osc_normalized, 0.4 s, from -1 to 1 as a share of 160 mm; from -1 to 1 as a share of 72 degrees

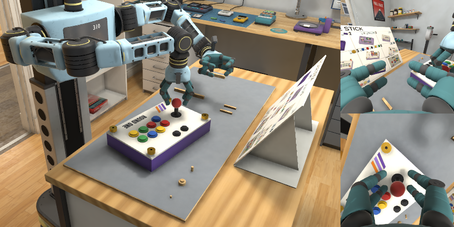R 468 84 118, -5 6 -100, 77 64 0, 42, tips 18 -29 131, 19 29 131, -19 29 131, -19 -29 131. L 529 269 178, 78 -63 -7, -63 -78 0, 39, tips 18 28 112, 19 -28 112, -19 -27 112, -19 27 112. Base. Camera 1082 -743 679, -52 68 -52, 78 63 3

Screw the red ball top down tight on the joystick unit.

[-0.006, -0.003, 0.001, 0.000, -0.002, 0.035, 0.53, 0.000, 0.018, 0.000, 0.000, -0.025, 0.000, 0.000, -0.025, 0.000, 0.000, 0.025, 0.000, 0.000, 0.000, 0.000, 0.000, 0.000, 0.000, 0.30, 0.000, 0.000, 0.000, 0.000, 0.000, 0.000, 0.000, 0.000, 0.000, 0.000, 0.000, 0.000, 0.000, 0.000, 0.000]
